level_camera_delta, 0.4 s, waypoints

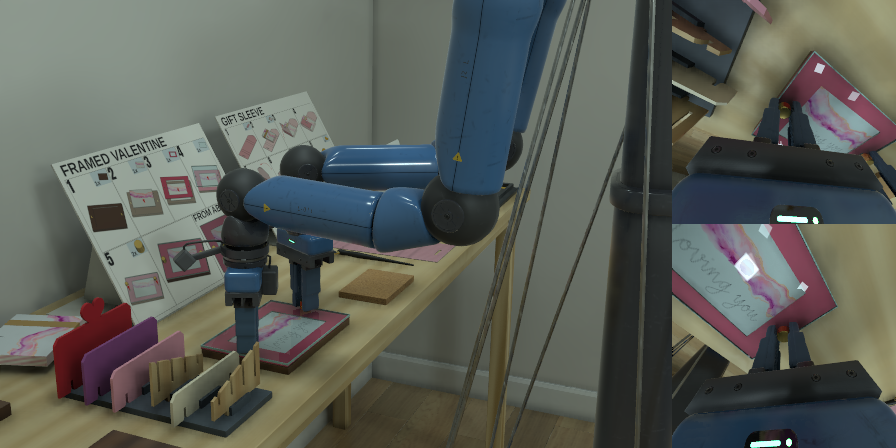R -52 536 1384, 0 100 0, -61 0 79, 17. L -132 536 1219, 0 100 0, 2 0 100, 17. Base. Camera 1371, 0 28 96, 100 0 0

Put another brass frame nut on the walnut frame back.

R500499500500521500493 L501499500500521500493 B500500500
